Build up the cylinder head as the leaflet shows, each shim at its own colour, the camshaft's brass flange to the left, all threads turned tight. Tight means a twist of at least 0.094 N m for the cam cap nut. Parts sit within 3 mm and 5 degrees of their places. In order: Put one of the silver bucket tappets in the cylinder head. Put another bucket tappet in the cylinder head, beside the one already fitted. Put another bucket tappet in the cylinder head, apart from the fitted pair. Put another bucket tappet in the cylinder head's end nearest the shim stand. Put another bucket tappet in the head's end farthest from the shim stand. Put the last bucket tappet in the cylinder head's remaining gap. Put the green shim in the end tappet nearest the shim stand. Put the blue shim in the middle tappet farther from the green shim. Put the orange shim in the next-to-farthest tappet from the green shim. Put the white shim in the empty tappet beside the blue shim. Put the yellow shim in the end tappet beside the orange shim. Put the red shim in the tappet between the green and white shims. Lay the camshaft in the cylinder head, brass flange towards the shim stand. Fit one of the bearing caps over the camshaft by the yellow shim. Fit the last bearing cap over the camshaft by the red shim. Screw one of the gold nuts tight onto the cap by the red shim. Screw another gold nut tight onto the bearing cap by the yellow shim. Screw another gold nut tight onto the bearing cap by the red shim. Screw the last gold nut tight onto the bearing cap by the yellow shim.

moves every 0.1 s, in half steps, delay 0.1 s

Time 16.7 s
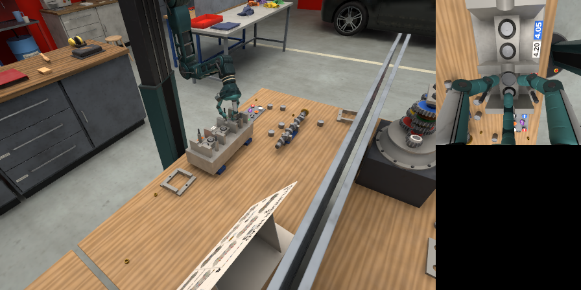C541 R504655488498600492464507593038t500471651i523513651m478513651e454625551

R539436507
R566450511502502500500
R591478516504502499500
R603504518504502499500
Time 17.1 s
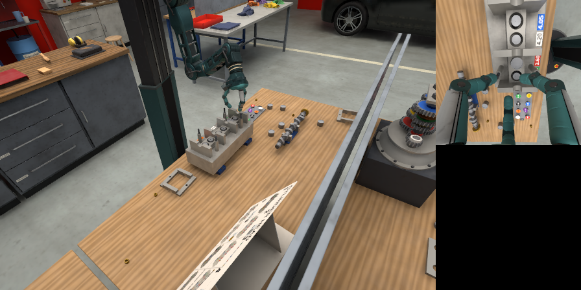C541 R520647491498600494465505594048t500468653i528516652m472516652e466623544

R605524518504502499500
R603538518504502497500
R597548519
R589560516502500498500
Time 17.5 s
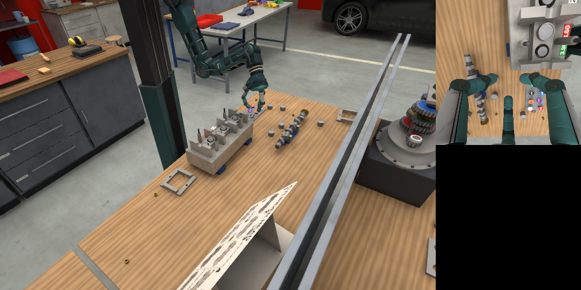C541 R539654494498600496466503594048t500468653i528516652m472516652e479619541

R581572513504500497500
R566584511504502497500
R552594509503502495500
R535596505
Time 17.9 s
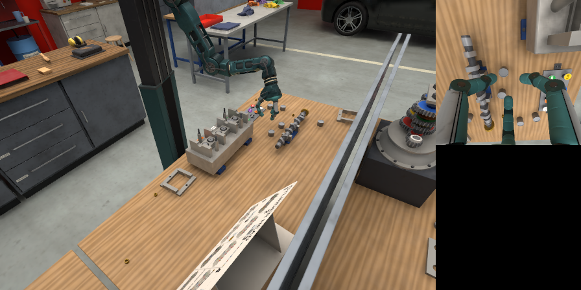C541 R555672497499600499467501595048t500468653i528516652m472516652e488615539

R518592502502502498500
R506576501502502498500
R502556500
R500534500
